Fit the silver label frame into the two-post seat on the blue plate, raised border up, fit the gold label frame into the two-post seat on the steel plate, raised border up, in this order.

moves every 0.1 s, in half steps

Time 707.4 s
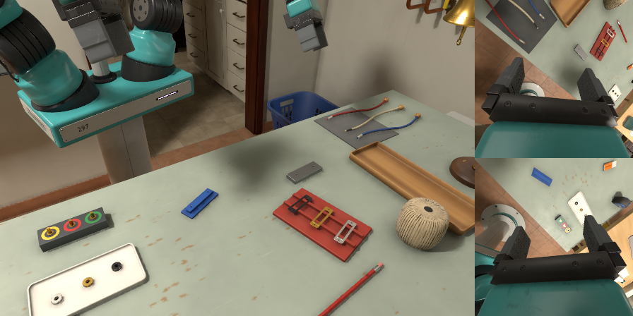C537 R455545377531592475505472404094 L550567449535583456460471413094

hold
R513502491499504498500
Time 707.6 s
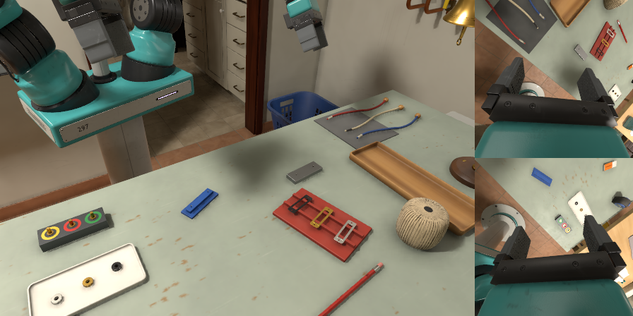C537 R455545377531592475504472404094 L550567449535583456460471413094

R534506478499508496500
R559512464499514493500
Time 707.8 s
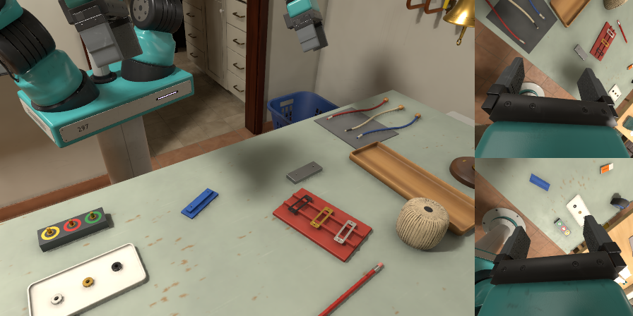C537 R458545375532591474502472404094 L550567449535583456460471413094

R580516451496518490500
R593522448495520488500
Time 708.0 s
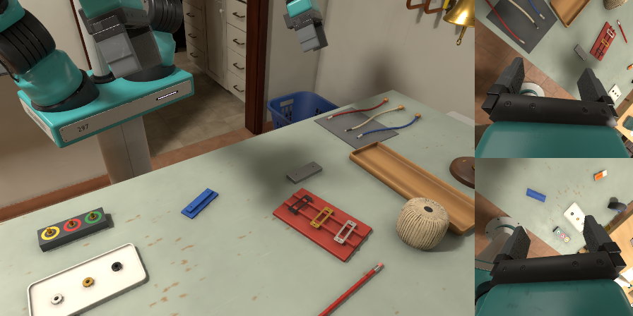C537 R469548368534589470492471405094 L550567449535583456460471413094

R595524451497522487500
R595528454497522484500
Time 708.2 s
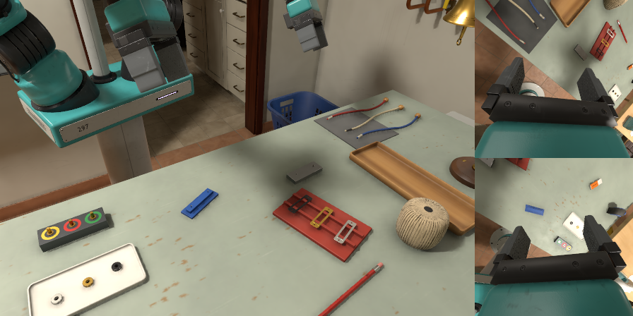C537 R480550363535587466482471406094 L550567449535583456460471413094

R593530458497520484500
R596534461497520484500
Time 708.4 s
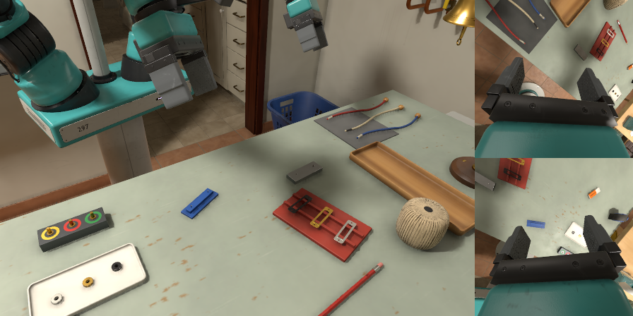C537 R488553359537585464476471407094 L550567449535583456460471413094

R597536465497520484500
R598540470498518483500
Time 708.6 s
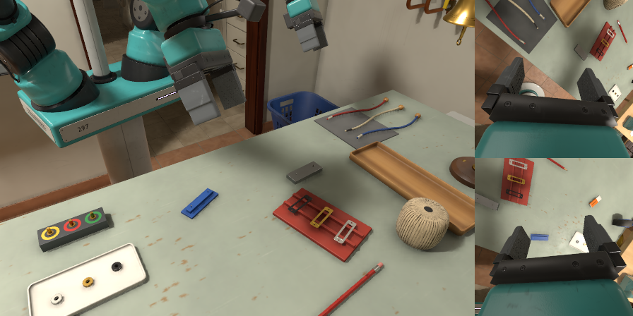C537 R501558355540582459465472410094 L550567449535583456460471413094

R597544474498518480500
R595546478498518480500
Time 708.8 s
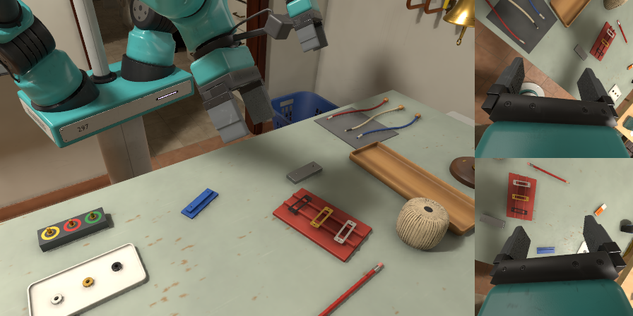C537 R509562352542580457459475412094 L550567449535583456460471413094

R595548481500518482500
R594554486501516480500
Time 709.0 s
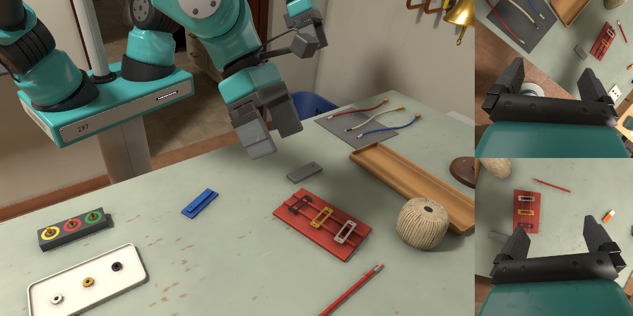C537 R522568350545577454450479416094 L550567449535583456460471413094

R594558489501516477500
R591560495501516477500
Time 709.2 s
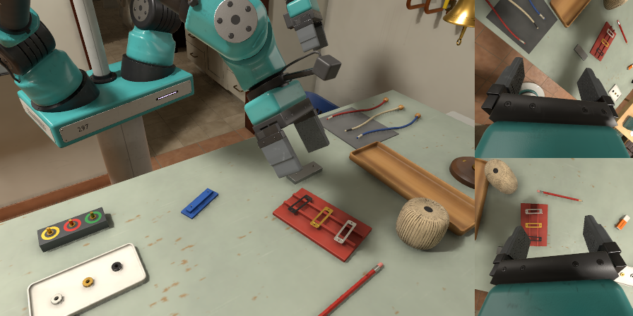C537 R532575348549573452444484419094 L550567449535583456460471413094

R589562499503514479500
R586566504503514479500
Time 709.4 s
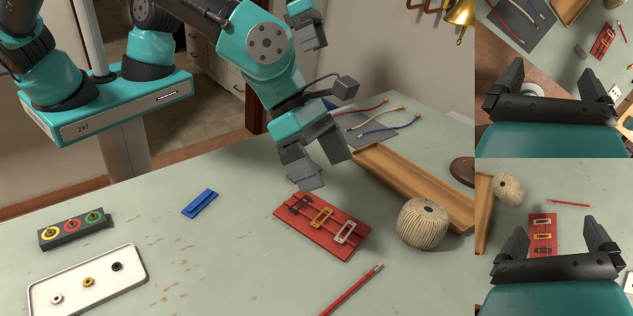C537 R541581348551570450439490422094 L550567449535583456460471413094

R583572507504514478500
R569566509504510480500
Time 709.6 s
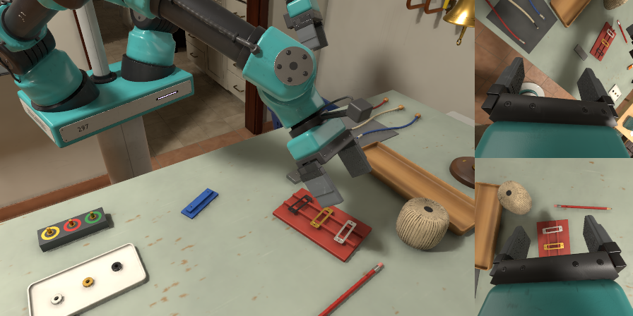C537 R550590349554567449434496425094 L550567449535583456460471413094

R543552507501506486500
R527532506501504492500
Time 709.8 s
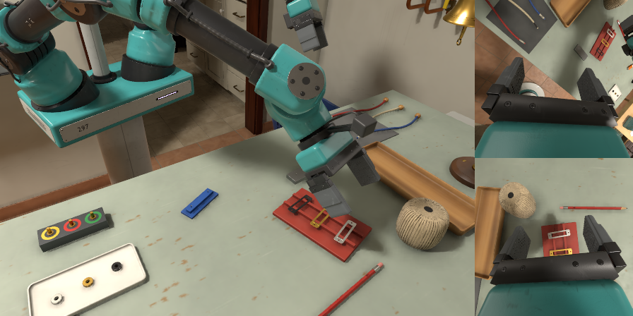C537 R554594350556565449433499426094 L550567449535583456460471413094

hold
hold
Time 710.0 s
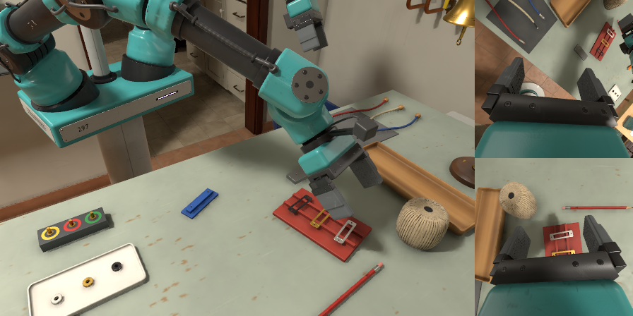C537 R555595350556564448432500426094 L550567449535583456460471413094

R500502500500500500476
R500518494500498500500
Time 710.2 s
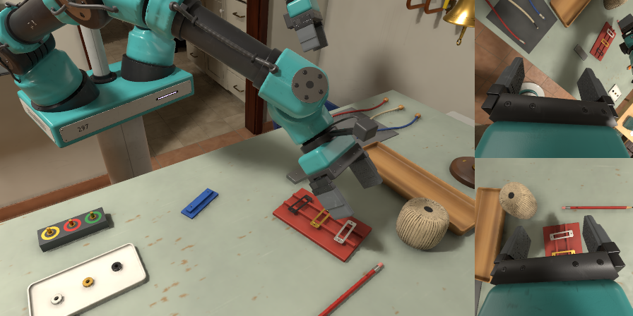C537 R555595350556564448432500426092 L550567449535583456460471413094

R501536489500496500500
R501552489500494500500
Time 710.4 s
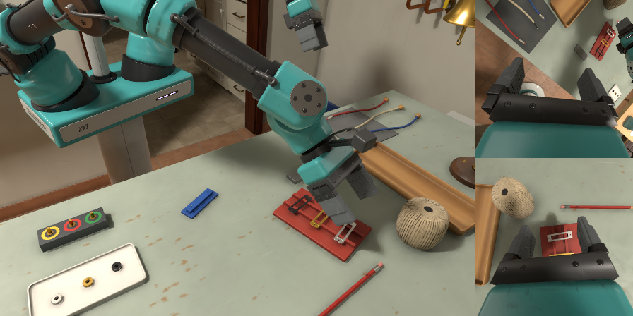C537 R555600349557564450434500425070 L550567449535583456460471413094

R501560492500492500500
R499554493
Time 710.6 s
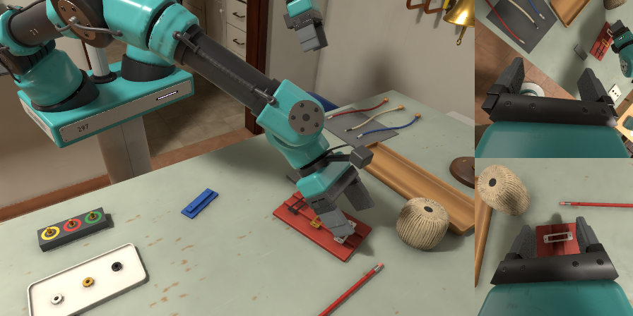C537 R555606348558565451436500423070 L550567449535583456460471413094

R500538497
R501522502
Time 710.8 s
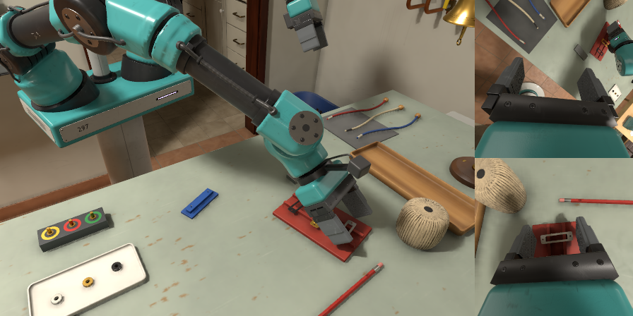C537 R555611348559565451436500423070 L550567449535583456460471413094

R498512501
hold
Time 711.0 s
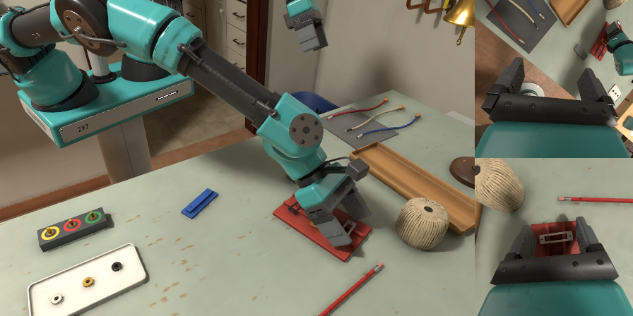C537 R555612348559564451436500423070 L550567449535583456460471413094

R500502500
hold
hold
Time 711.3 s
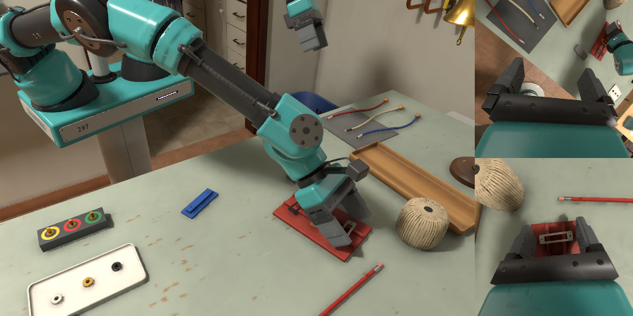C537 R555612348559565451436500423070 L550567449535583456460471413094

R500500500500500500497
hold
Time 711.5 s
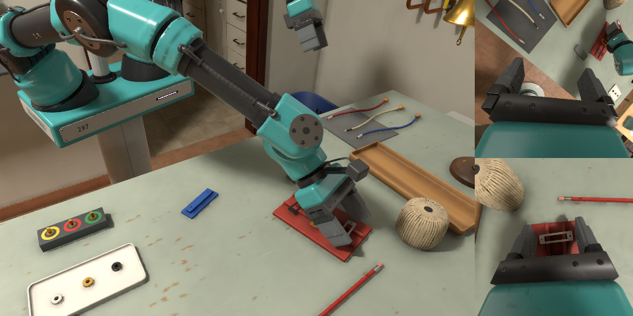C537 R555612348559565451436500423067 L550567449535583456460471413094

R500500500500500500497
hold
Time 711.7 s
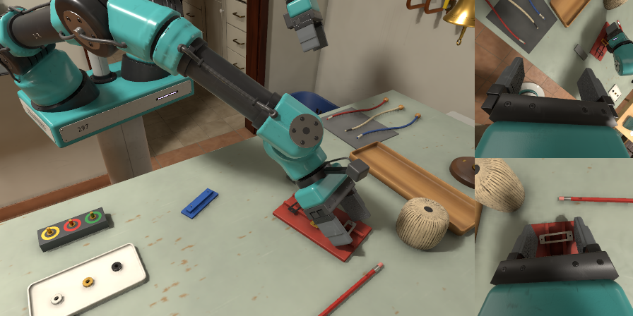C537 R555612348559565451436500423064 L550567449535583456460471413094

R500500500500500500497
hold
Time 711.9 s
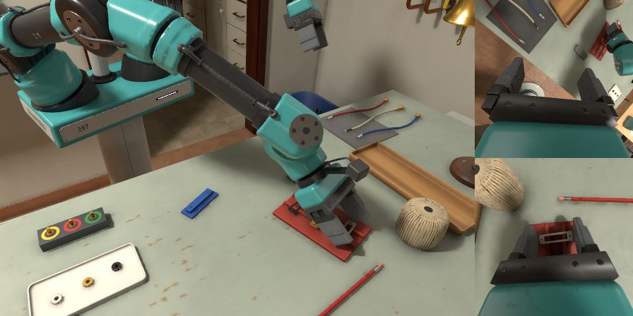C537 R555612348559565451436500423061 L550567449535583456460471413094

R500500500500500500497
hold
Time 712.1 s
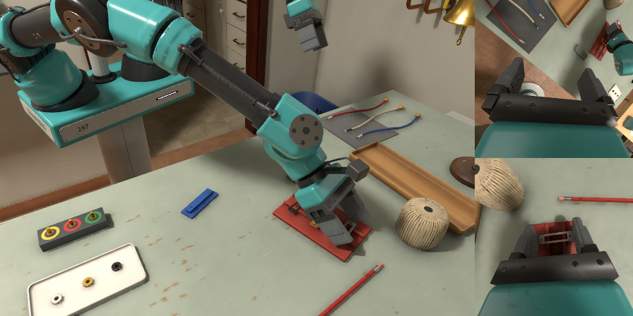C537 R555612348559565451436500423060 L550567449535583456460471413094

R500500500500500500497
hold
R500500500500500500497
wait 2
R497488500
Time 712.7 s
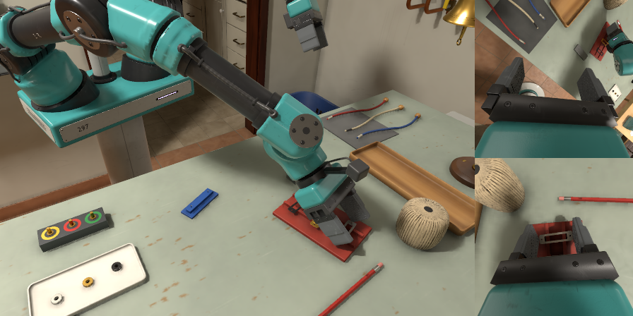C537 R555611348559565451436500423060 L550567449535583456460471413094

R491474502
R474464507500502503500
